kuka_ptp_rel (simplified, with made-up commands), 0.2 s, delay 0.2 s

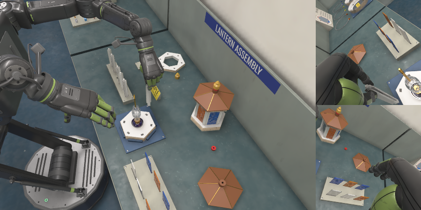R joints 2 126 22 122 107 -60 46, 399 -285 1201, 0 0 -100, 100 0 0, 96, tips 15 -12 123, 21 106 124, 4 106 125, -13 107 122, -28 104 102. L joints 89 16 -85 66 105 -60 -28, 572 -27 1020, -1 -1 -100, -28 96 -1, 0, tips 15 -37 124, 16 -57 125, 7 -45 63, -10 -43 56, -22 -42 51. Torso joints 442. Base. Camera 547 -664 1731, 6 60 -80, 100 -10 0

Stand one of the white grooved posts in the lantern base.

R: PTP_REL {A1 -0.10, A2 0.07, A3 -0.06, A4 0.27, A5 -0.24, A6 0.21, A7 0.33}
L: PTP_REL {A1 -0.59, A2 -1.59, A3 -3.05, A4 4.82, A5 -2.93, A6 4.28, A7 6.85}
SET_torso({t1 1.7})
